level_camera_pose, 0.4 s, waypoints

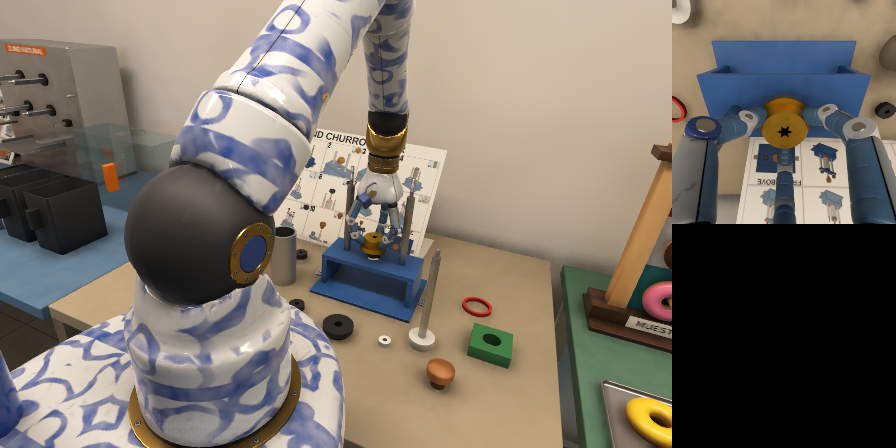R 102 387 738, 0 100 0, -58 0 81, 39, tips 0 -27 146, 24 15 146, -23 15 146. Base. Camera 511, 2 44 90, 100 -5 0
R526597434500600500442500581039t500500500i500500500m500500500 B500500500

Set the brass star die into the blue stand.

R526599434499600500442499581025t500541473i454469456m545473458
